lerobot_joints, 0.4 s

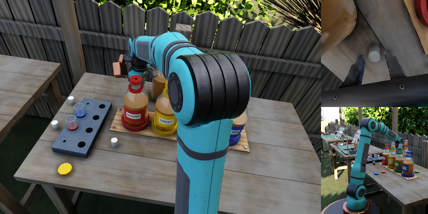R joints -6 13 103 0 64 -46, 753 71 48, 0 0 -100, -79 61 0, 40. Camera -23 169 691, 70 -19 -69, -18 -98 9
{"j1.pos": -5.9, "j2.pos": 12.9, "j3.pos": 102.5, "j4.pos": -0.1, "j5.pos": 64.2, "j6.pos": -46.3, "grip.pos": 36}

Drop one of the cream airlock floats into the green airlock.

{"j1.pos": -5.9, "j2.pos": 13.0, "j3.pos": 102.8, "j4.pos": -0.1, "j5.pos": 63.9, "j6.pos": -45.7, "grip.pos": 18}
